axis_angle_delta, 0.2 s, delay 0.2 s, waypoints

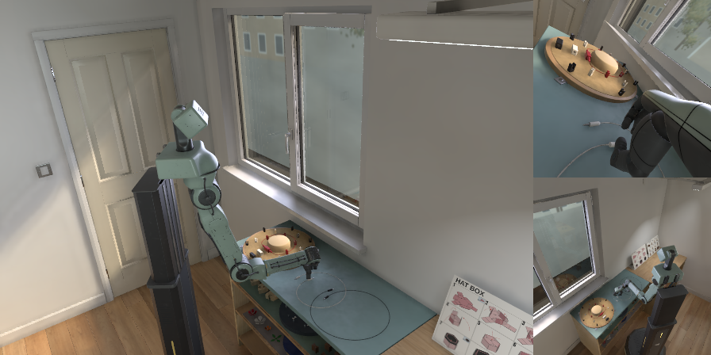R 486 304 43, 0 11 -99, 6 99 11, 9, tips 22 37 128, 24 76 130, 8 53 89, -13 49 79. Base. Camera 434 -1442 1381, -7 91 -41, 100 5 -6

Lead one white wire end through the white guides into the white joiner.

position: -0.2 -0.2 -0.1; rotation: -0.01 -0.02 -1.00 26.7; gripper: 0.8; thumb: 0.0 0.0 0.0; index: 0.0 0.0 0.0; middle: 0.0 0.0 0.0; ring: 0.0 0.0 -0.1
base: 0.0 0.0 0.0
